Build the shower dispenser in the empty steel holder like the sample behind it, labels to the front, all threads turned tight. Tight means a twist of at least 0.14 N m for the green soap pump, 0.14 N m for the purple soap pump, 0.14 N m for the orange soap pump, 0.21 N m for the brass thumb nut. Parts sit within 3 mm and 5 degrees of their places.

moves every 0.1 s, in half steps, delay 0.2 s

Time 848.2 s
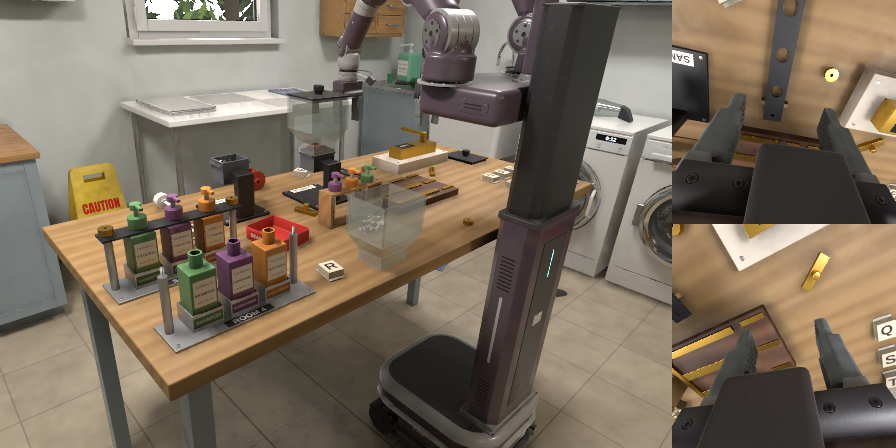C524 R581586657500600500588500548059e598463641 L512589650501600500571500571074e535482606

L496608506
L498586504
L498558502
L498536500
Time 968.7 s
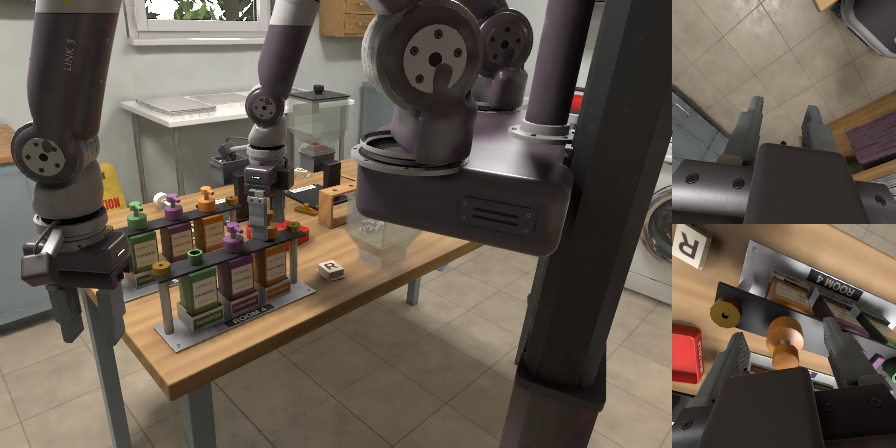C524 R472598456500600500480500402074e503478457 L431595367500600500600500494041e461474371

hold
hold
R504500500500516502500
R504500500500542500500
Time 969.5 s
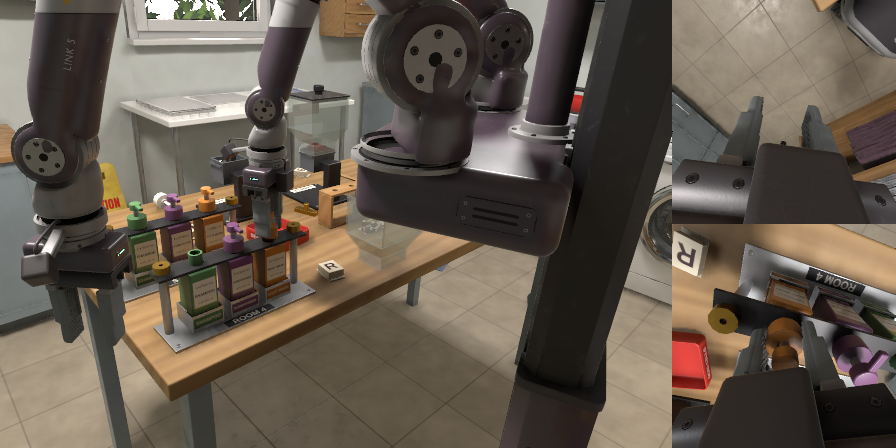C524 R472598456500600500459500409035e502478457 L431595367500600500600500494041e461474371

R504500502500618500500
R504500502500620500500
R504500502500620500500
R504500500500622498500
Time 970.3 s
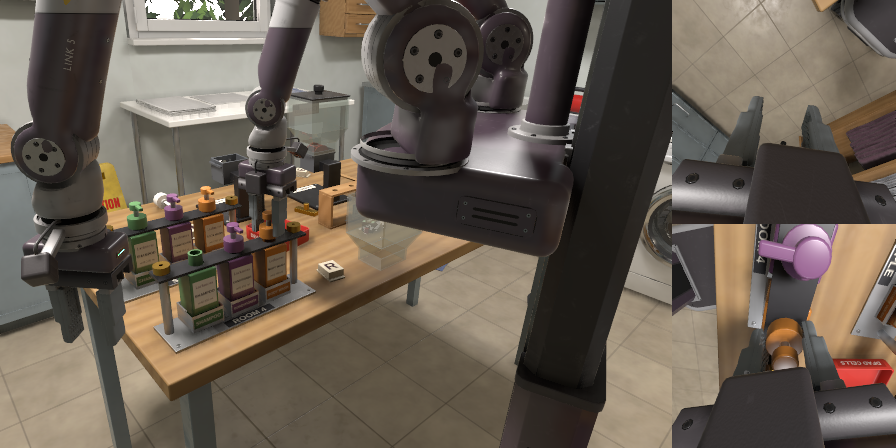C524 R472599456500600500415500553035e502478457 L431595367500600500600500494041e461474371

R504500502500622500500
R504500502500620498500
R504500502498620498500
R502500500500620500500
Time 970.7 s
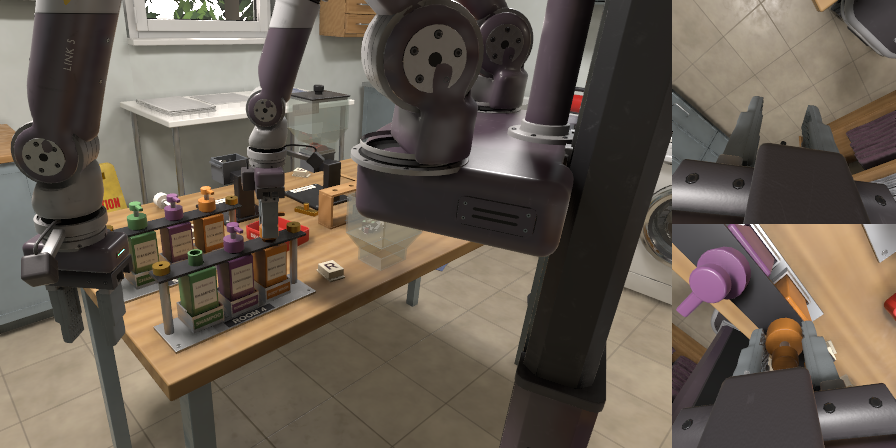C524 R472599456499600500486500599035e502478457 L431595367500600500600500494041e461474371

R502500500500620500500
R502500500500620500500
R502500502500622500500
R504500502500622500500
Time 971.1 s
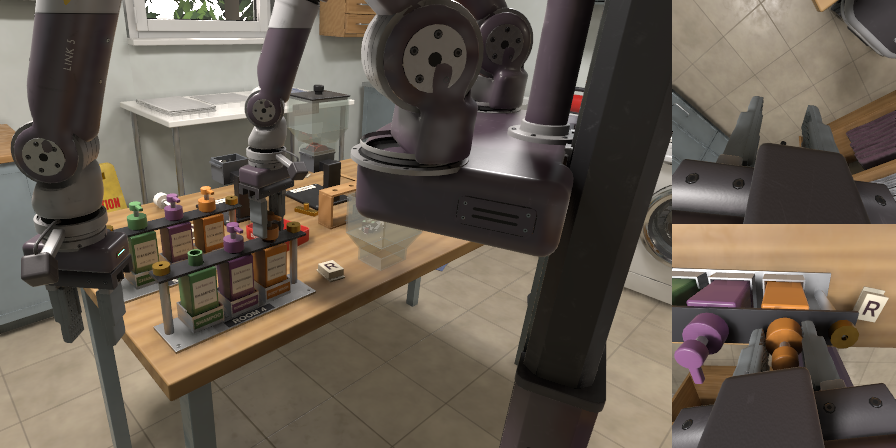C524 R472599456500600500566500575035e502478457 L431595367500600500600500494041e461474371

R504500502500620500500
R504500500500620500500
R504500500500620498500
R504500500500620498500
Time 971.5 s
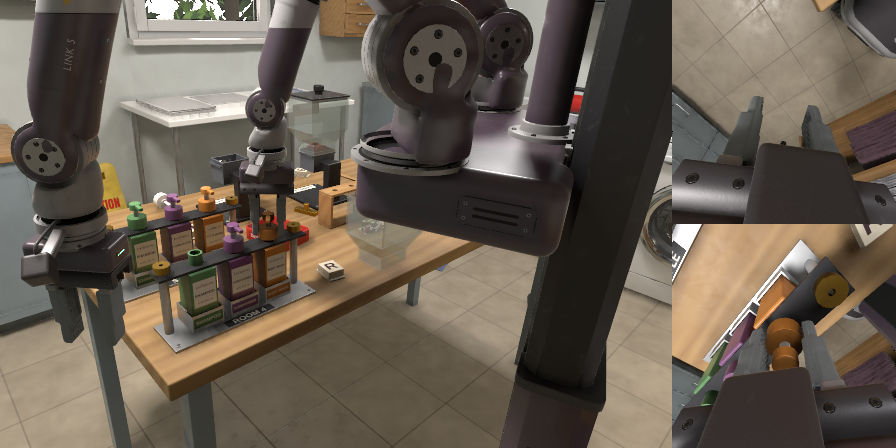C524 R472599456500600500600500498035e502478458 L431595367500600500600500494041e461474371

R504500500500620498500
R504500500500620500500
R502500500500594500500
R502500500500548500500
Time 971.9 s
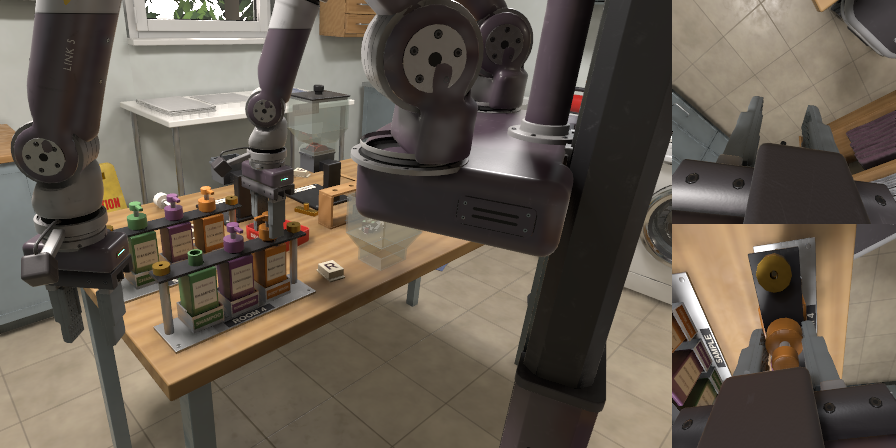C524 R472599456500600500563500423035e502478457 L431595367500600500600500494041e461474371

hold
hold
hold
R502500500500500500530
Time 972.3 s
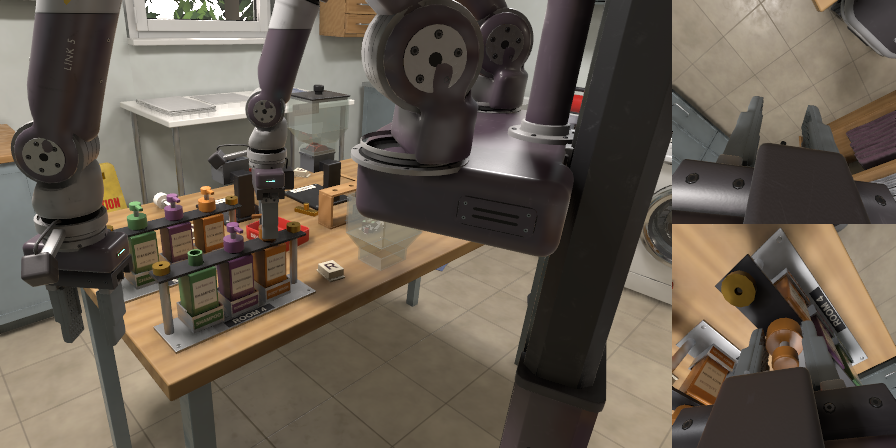C524 R472599456500600500525500403035e502478457 L431595367500600500600500494041e461474371

hold
R502498502
hold
R504496500500484500509
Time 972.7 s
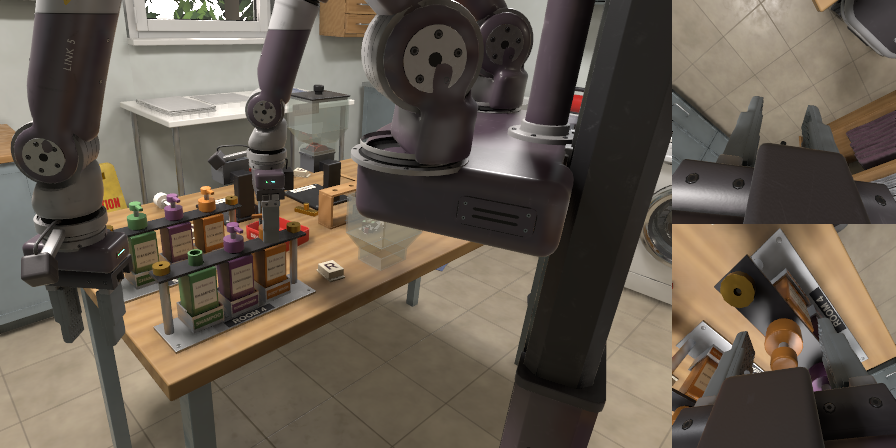C524 R472599456500600500525500403065e502479457 L431595367500600500600500494041e461474371

R504494500500458500500
R502492500500428500500
R502494500500400500500
R502496500500386500500
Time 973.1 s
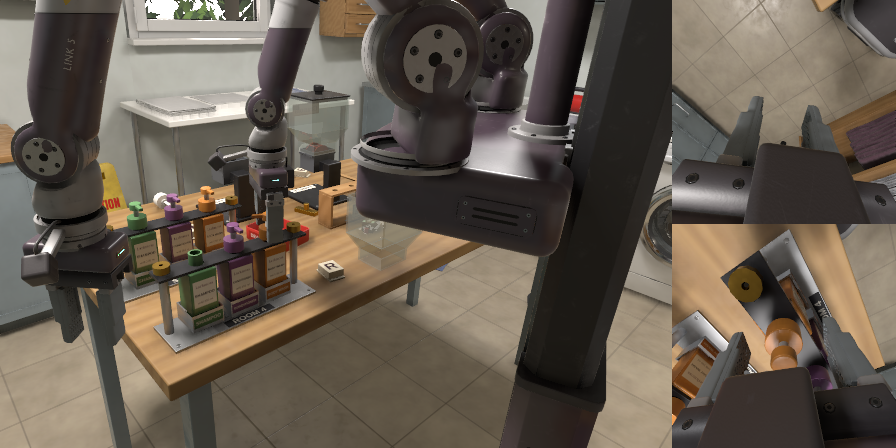C524 R472599456500600500544500410074e502478457 L431595367500600500600500494041e461474371

R502498500500380500500
R502498502498380500500
R504498502498380500500
R504498502500380500500
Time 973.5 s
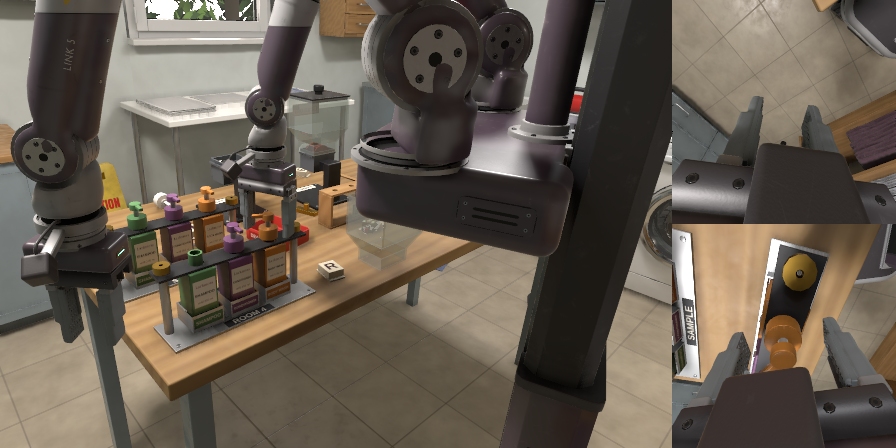C524 R472598456500600501595500470074e502478457 L431595367500600500600500494041e461474371

R502498500500380502500
R502498500500378500500
R504498500500382500500
R502500500500380500500
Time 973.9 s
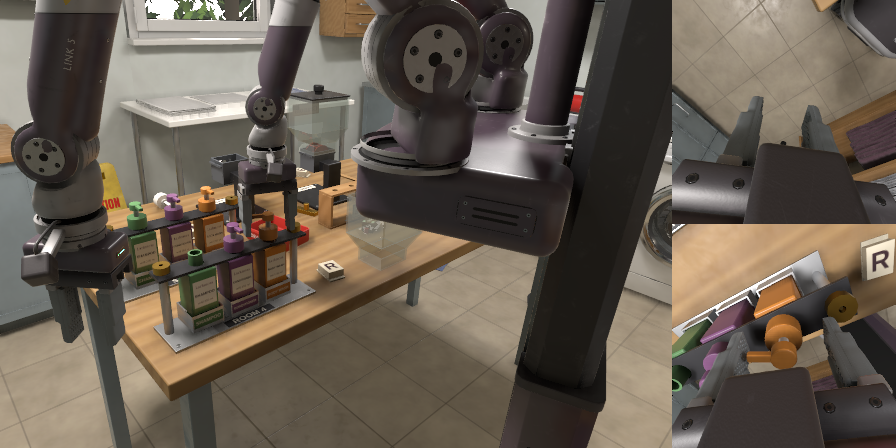C524 R472598456500600500585500553074e502478457 L431595367500600500600500494041e461474371

R502500502500380500500
R502498502500380500500
R504498502500380500500
R504498500500380500500
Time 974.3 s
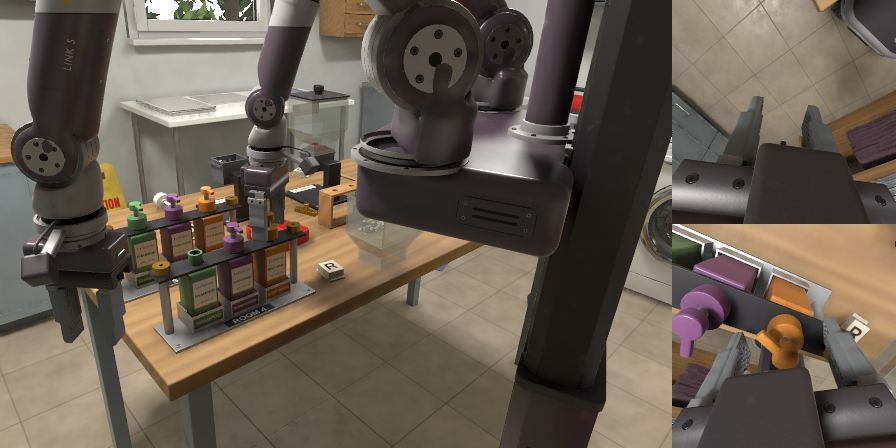C524 R472598456500600500514500599074e502478457 L431595367500600500600500494041e461474371

R504498500500382500500
R502498500500380500500
R502498502500378500500
R502500502500378500500
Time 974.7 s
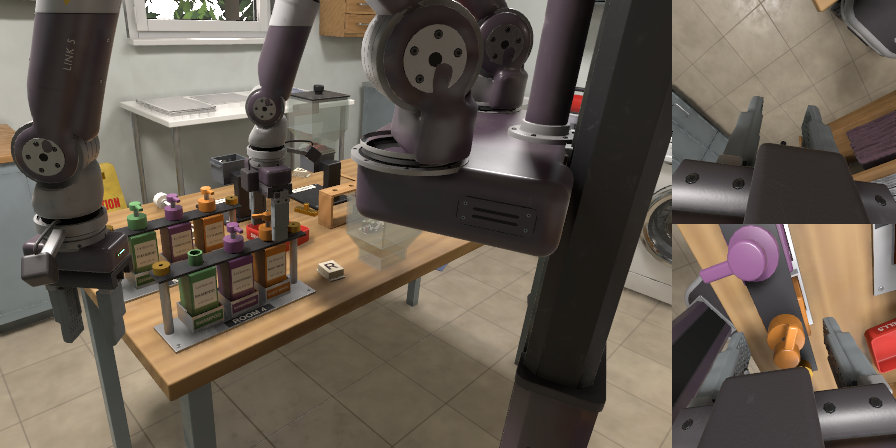C524 R472598456500600500443500582074e502478457 L431595367500600500600500494041e461474371

R502498500500382500500
R502498500500380502500
R502498500500380502500
R504500502500380500500
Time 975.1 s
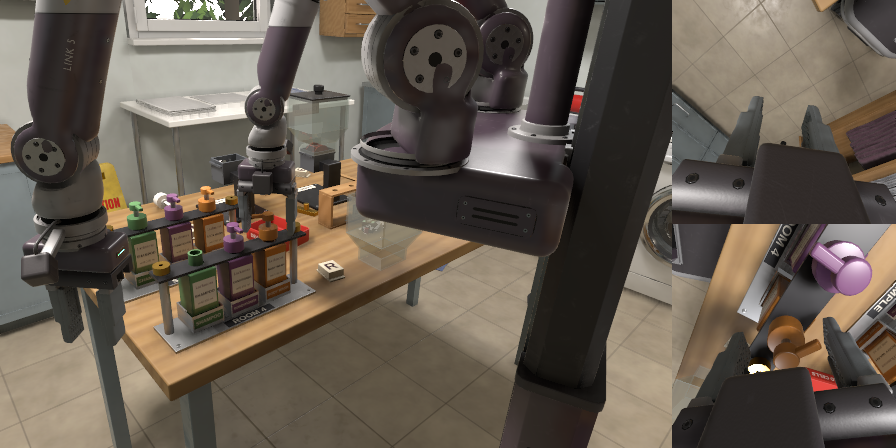C524 R472598456500600500400500498074e502478457 L431595367500600500600500494041e461474371

R504498502500378500500
R502498502500382500500
R502500500500380500500
R502502500500406500491
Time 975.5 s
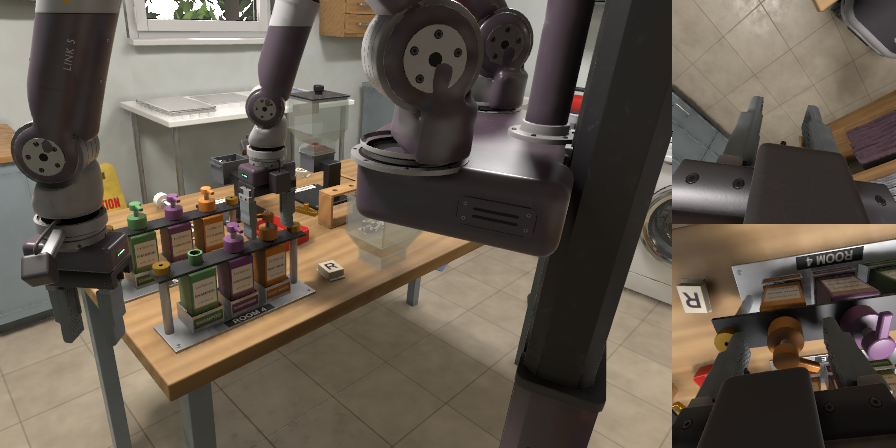C524 R472598456500600500437500423074e502478457 L431595367500600500600500494041e461474371

R502504500500452500500
R502504502498486500460
R504502502498500500460
R504498500500502502487
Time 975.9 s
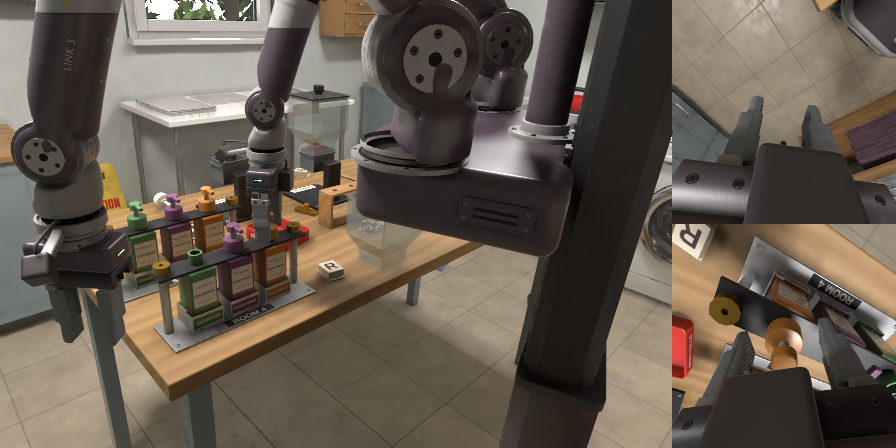C524 R472599456500600501485501401065e502478457 L431595367500600500600500494041e461474371

R504498500
R502498500500516500500
R502498502500542500500
R502500502500572500500
